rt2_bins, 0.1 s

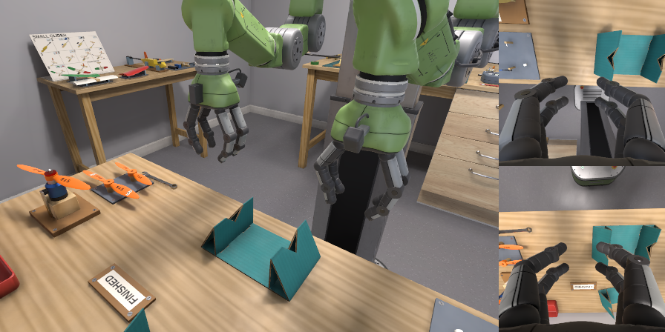R 528 -153 171, 0 0 -100, 2 100 0, 44, tips 19 -30 146, 18 30 146, -18 30 147, -18 -30 146. L 534 127 169, 0 0 -100, -2 -100 0, 43, tips 18 29 146, 18 -30 147, -18 -30 147, -18 30 146. Base. Camera 920 199 418, -72 -50 -48, -57 82 1

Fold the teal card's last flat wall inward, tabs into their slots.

1 128 128 128 128 128 128 168 128 128 128 128 128 128 128 128 128 128 128 128 128 128 128 128 128 128 167 128 128 128 128 128 128 128 128 128 128 128 128 128 128 128
